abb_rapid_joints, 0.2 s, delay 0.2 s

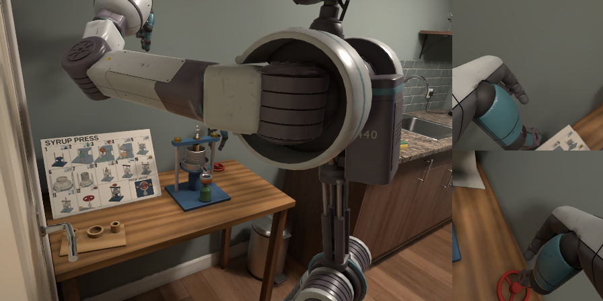R joints 44 67 -43 90 76 -44 -8, 685 -496 142, 1 0 -100, 93 37 1, 10, tips 21 37 153, 23 79 155, 9 55 93. L joints 98 10 -51 79 58 -93 26, 781 -122 626, 0 -1 -100, -86 51 -1, 31, tips 22 -22 153, 22 -94 155, 8 -54 93. Torso joints 548. Base. Camera -184 685 705, 52 -77 -37, -80 -59 8
T_ROB_R: MoveAbsJ [44.1,67.2,-43.4,90.1,75.7,-44.5,-8.4], vmax, fine, tool0;
T_ROB_R: g_MoveTo 9.7;
T_ROB_R: Set_thumb [21.2,36.9,153.5];
T_ROB_R: Set_index [23.2,79.5,155.4];
T_ROB_R: Set_middle [8.7,54.5,92.9];
T_ROB_L: MoveAbsJ [98.0,9.7,-51.3,78.7,57.9,-93.3,26.2], vmax, fine, tool0;
T_ROB_L: g_MoveTo 31.0;
T_ROB_L: Set_thumb [21.7,-22.4,153.3];
T_ROB_L: Set_index [21.8,-93.7,154.6];
T_ROB_L: Set_middle [8.3,-54.0,92.9];
Set_torso [547.9];
Set_base [0.0,0.0,0.0];

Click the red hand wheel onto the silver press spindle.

T_ROB_R: MoveAbsJ [45.4,61.2,-42.3,76.3,93.1,-50.4,-44.7], vmax, fine, tool0;
T_ROB_R: g_MoveTo 19.8;
T_ROB_R: Set_thumb [21.2,30.3,153.5];
T_ROB_R: Set_index [22.5,85.3,155.4];
T_ROB_R: Set_middle [8.7,54.5,93.0];
T_ROB_L: MoveAbsJ [97.9,9.7,-51.3,78.6,57.9,-93.3,26.2], vmax, fine, tool0;
T_ROB_L: g_MoveTo 31.2;
T_ROB_L: Set_thumb [22.0,-22.3,153.3];
T_ROB_L: Set_index [21.7,-93.8,154.6];
T_ROB_L: Set_middle [8.3,-54.3,92.5];
Set_base [0.1,0.0,0.0];
